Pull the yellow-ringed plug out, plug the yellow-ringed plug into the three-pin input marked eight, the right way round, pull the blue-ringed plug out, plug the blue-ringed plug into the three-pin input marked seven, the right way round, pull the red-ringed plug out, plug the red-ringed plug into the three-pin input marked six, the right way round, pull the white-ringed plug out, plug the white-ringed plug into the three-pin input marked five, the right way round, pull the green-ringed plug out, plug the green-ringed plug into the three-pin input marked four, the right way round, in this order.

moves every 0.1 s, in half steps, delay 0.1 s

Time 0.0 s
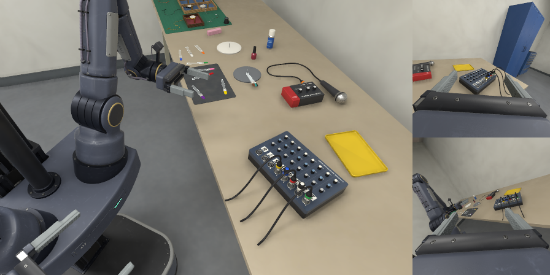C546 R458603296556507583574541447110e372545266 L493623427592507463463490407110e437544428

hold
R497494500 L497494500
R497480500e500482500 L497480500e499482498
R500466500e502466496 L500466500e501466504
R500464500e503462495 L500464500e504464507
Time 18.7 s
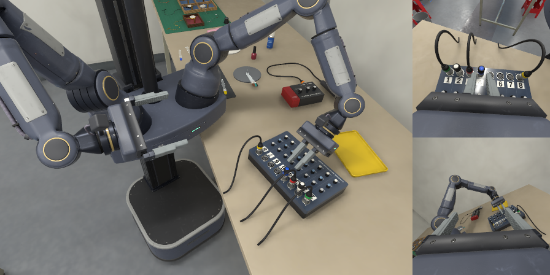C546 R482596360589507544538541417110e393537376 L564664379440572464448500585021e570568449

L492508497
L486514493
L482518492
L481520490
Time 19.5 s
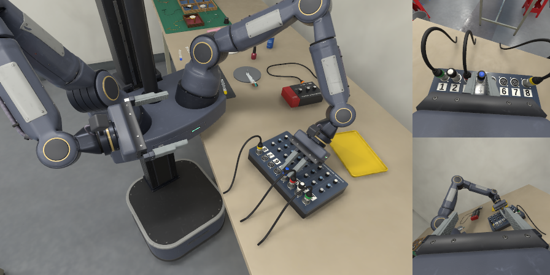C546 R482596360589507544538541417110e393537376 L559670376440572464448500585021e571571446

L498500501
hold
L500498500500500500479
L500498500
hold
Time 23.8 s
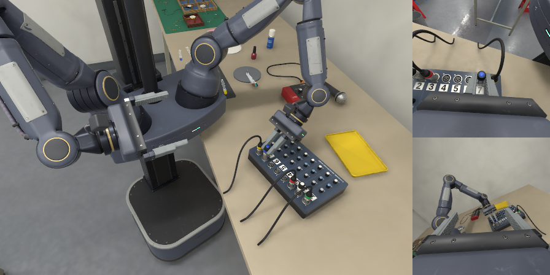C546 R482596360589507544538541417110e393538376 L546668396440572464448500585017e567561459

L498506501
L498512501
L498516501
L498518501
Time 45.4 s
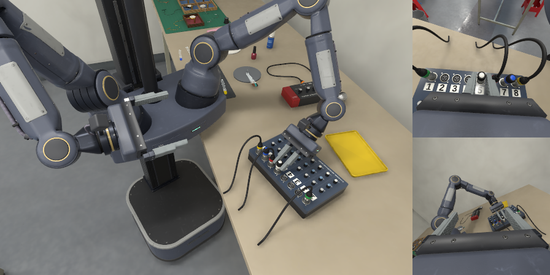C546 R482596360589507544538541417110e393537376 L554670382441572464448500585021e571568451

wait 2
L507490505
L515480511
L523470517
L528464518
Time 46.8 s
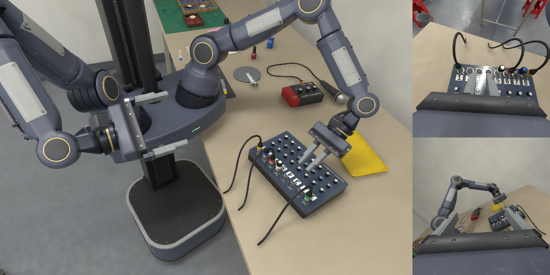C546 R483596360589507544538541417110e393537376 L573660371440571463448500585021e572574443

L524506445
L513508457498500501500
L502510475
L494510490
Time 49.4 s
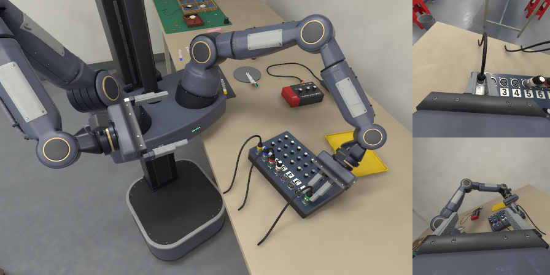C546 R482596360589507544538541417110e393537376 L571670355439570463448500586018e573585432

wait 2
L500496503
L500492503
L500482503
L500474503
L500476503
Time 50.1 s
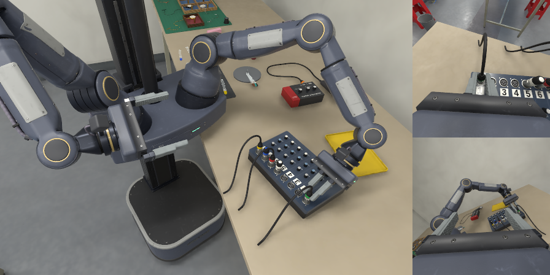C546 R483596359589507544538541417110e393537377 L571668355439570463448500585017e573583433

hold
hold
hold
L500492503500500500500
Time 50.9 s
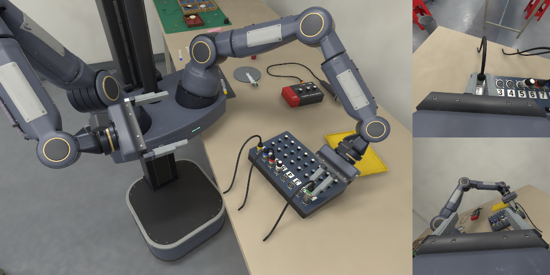C546 R482596360589507544538541417110e393537376 L570664357439570463448500585017e572579435

L468492551
L463498561
L461502565
L466504558
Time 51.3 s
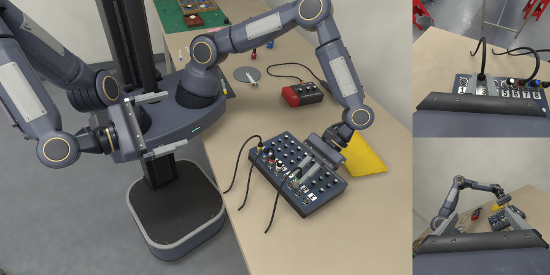C546 R482596360589507544538541417110e393537376 L563663369439570463448500585017e571571444

L472506545
L482506526
L494506511
L498506504502500499500
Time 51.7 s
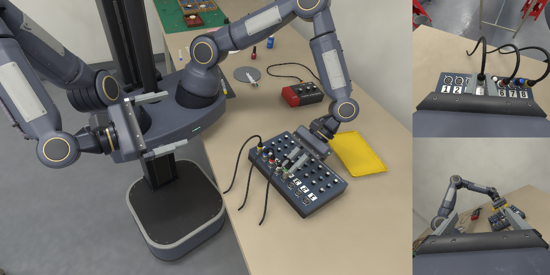C546 R482596360589507544538541417110e393537376 L559665375439570463448500586017e571569448

hold
L498500501
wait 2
L498502501
L498506501
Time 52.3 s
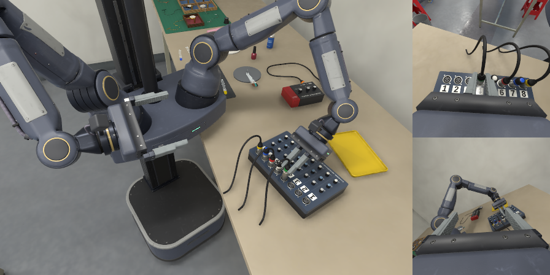C546 R482596360589507544538541417110e393537376 L559666376439571463448500585017e571569447

L498508501
L498508501
hold
L498502501
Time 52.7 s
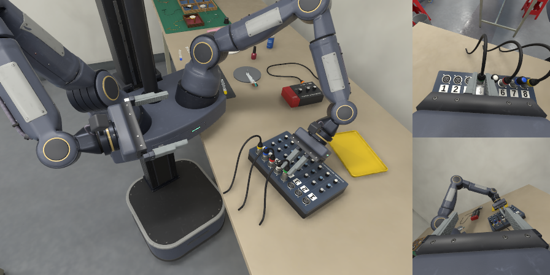C546 R482596360589507544538541417110e393537376 L559668375439570463448500585017e571570447

L498500501
hold
L498500501
L498506501
L498512501e510516502
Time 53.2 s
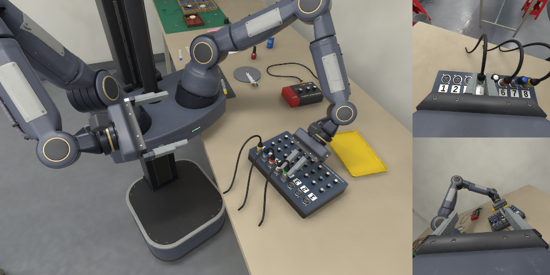C546 R482596360589507544538541417110e393537376 L559668375439570463448500585017e571570447

L498518501e510516502
L498518501
L498518501
L498520501
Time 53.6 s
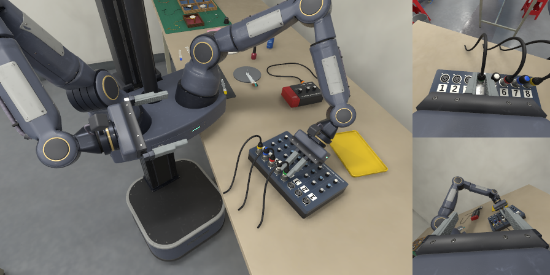C546 R482596360589507544538541417110e393537376 L559670376439570463448500585017e573573447

hold
hold
L498506501
L498502501
L498498501
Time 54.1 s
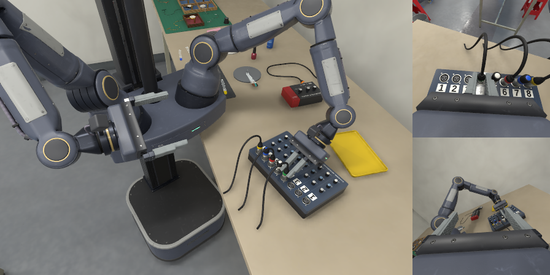C546 R482596360589507544538541417110e393538376 L559670375439570463448500586017e573573447

L498494501
hold
hold
hold
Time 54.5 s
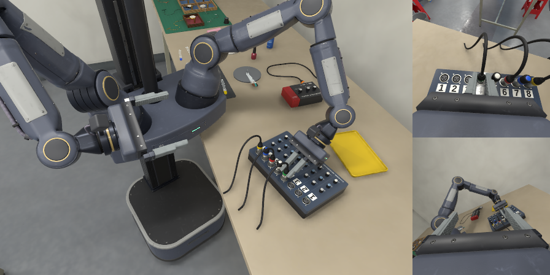C546 R482596360589507544538541417110e393537376 L559670375440571463448500585017e572573447

hold
L498496501498500501510
L498496501498500501504
L501496502
L507490505
L513484512
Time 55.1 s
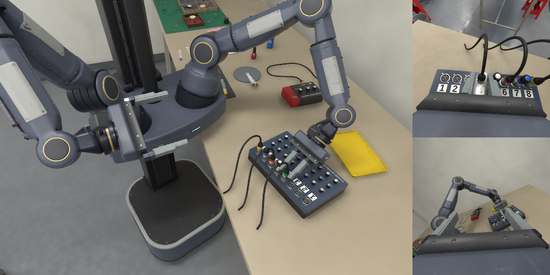C546 R482596360589507544538541417110e393537376 L559670375439570463448500585027e573573447

L523470517
L532456522
L539442524
L542432527500500500539
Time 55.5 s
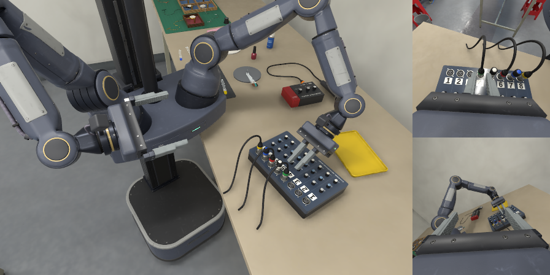C546 R482596360589507544538541417110e393537376 L566660380439570463448500585021e570567452

L541428526
L535430523
L526438518
L516452513
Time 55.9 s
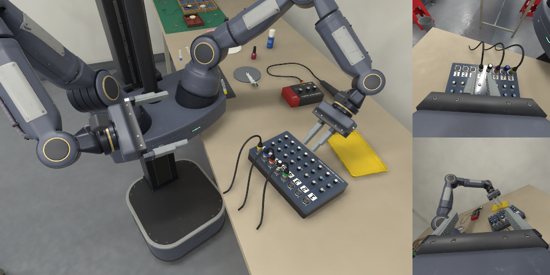C546 R482596360589507544538541417110e393537376 L574645385439570463448500585037e567561456

L508470506
L501482502
hold
hold
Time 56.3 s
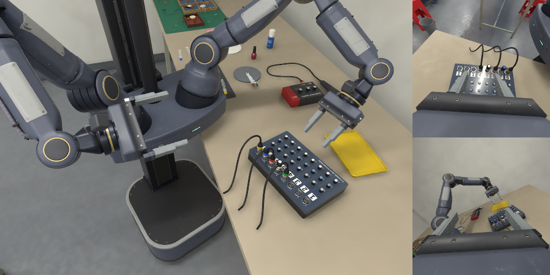C546 R482596360589507544538541417110e393537376 L575641386439570463448500585060e566560457

hold
L498498501
hold
hold
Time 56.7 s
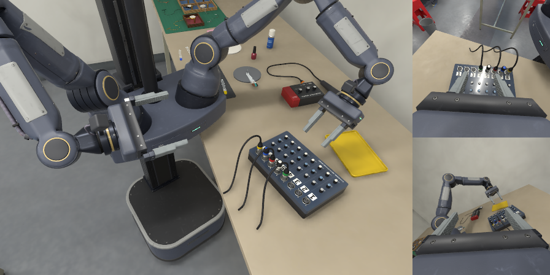C546 R482596360589507544538541417110e393537376 L575641386439570463448500585060e565560457

hold
hold
hold
hold
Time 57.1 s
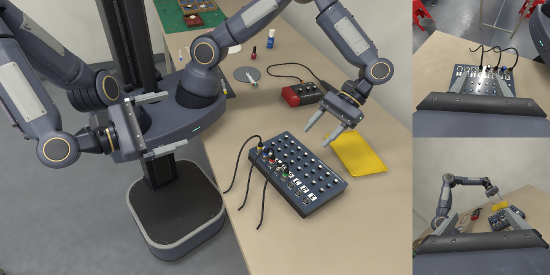C546 R482596360589507544538541417110e393537376 L575641386439570463448500585060e565559457

done
